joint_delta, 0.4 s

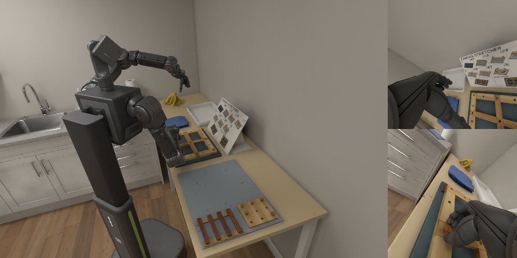R joints 10 12 -39 96 9 -58 13, 455 -16 874, 0 2 -100, 87 48 1, 17, tips 13 25 104, 21 54 105, 6 55 105, -8 34 49, -18 34 44. L joints 123 1 -111 82 88 -69 82, 550 -90 1277, 0 0 -100, -100 0 0, 81, tips 13 10 103, 18 -89 104, 3 -90 105, -11 -90 102, -24 -88 86. Torso joints 884. Base. Camera -522 -829 1682, 73 48 -48, 50 -86 -8

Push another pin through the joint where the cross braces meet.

R455538540608481438544518t499491500i499509500m500508500r500498503l500500503 L500500500500500500501500 B500500500
